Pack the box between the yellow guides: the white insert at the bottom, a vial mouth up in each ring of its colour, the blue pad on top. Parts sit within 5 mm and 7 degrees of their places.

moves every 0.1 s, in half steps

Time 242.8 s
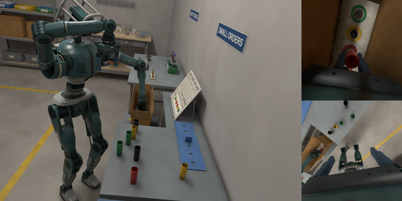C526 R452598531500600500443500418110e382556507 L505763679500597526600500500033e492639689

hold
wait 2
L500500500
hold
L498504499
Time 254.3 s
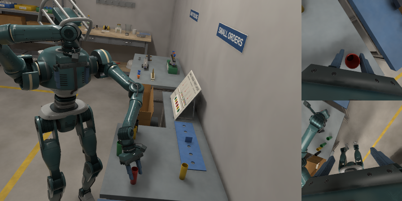C526 R427598466500600501423500436110e353556460 L504704450532589468429500430045e493630538

L502500501500500500460
L500500500500500500460
hold
hold
hold
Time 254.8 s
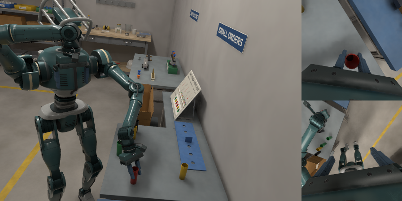C526 R427598466500600501423500436110e353556460 L504704450532589468429500430033e493630539

L500476500
L499450502
L501422502
L500406506500498500500
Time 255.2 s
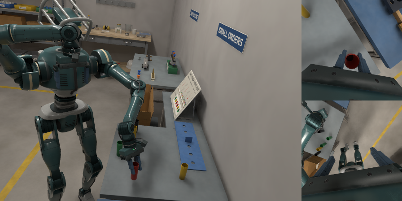C526 R427599466500600501423500436110e353556460 L504695450532589467429500430033e496625540

L504400524500490500500
L505408549500482500500
L513434580500472500500
L518462607502464501500
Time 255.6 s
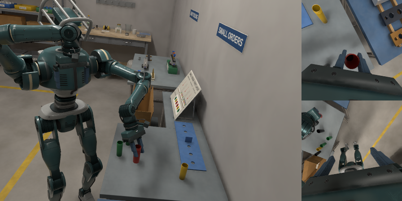C526 R427599466500600501423500436110e353556460 L505677457536588470436500423033e503615548

L520484622502458501500
L519498628502456501500
L519504628502454501500
L520502628500454500500
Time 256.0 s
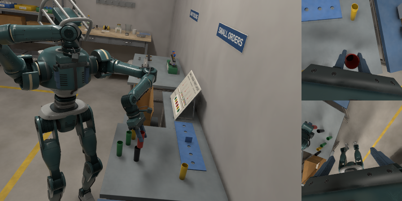C526 R427599466500600501423500436110e353556460 L510673487544589484466500406033e511612565

L520502630500456500500
L517504631502456501500
L516504629502454501500
L516502629502454501500
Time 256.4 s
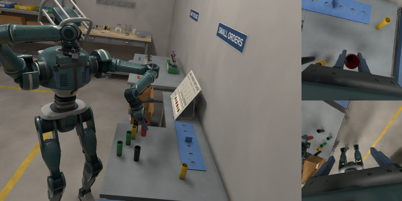C526 R427598466500600501423500436110e353556460 L513673511546588497494500400033e514613585

L516502629502454501500
L516504631502454501500
L516504629500456500500
L516504629499456502500
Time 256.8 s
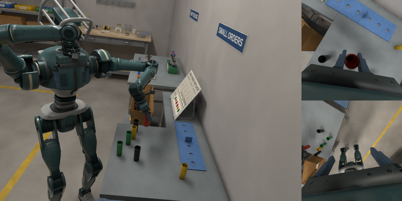C526 R427599466500600501423500436110e353556460 L517673542545588514530500405033e512613606

L514502628501454502500
L512502628502454501500
L512502628500456500500
L512500628500456500500
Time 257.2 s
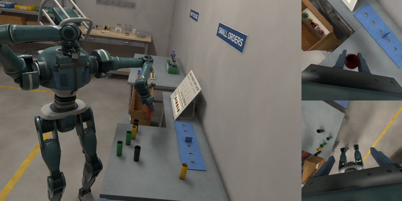C526 R427599466500600501423500436110e353556460 L520673570537589527560500420033e503613629

L513500626502456501500
L513500624502456501500
L513500624500456500500e427496575
L511500624500456500500e425500566
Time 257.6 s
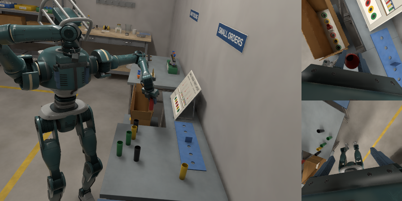C526 R427599466500600501423500436110e353556460 L523673597526589538583500444033e487611647

L511500619500458500500e431502554
L509500610500462500500e437498541
L508500585502470501500e457498528
L505500557502480501500
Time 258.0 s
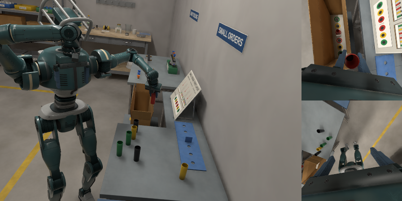C526 R427598466500600500423500436110e353556460 L524673621514589544595500470033e474611656

L503500528
L502500507501498498500
hold
hold
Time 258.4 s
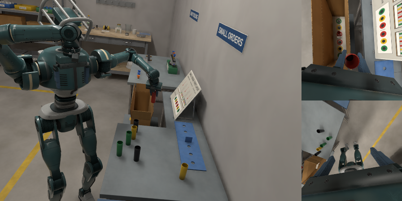C526 R427599466500600501423500436110e353556460 L525673624512589545596500474033e472611657

L500500500 B500500501
B500500511
B500501527
B500501545
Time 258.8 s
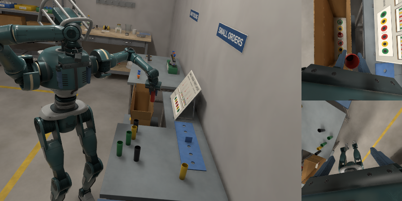C526 R429599467500600501425500434110e357556459 L523673627512588545597500476033e469611661

B500501556
B501501560
B501501556
B500500545
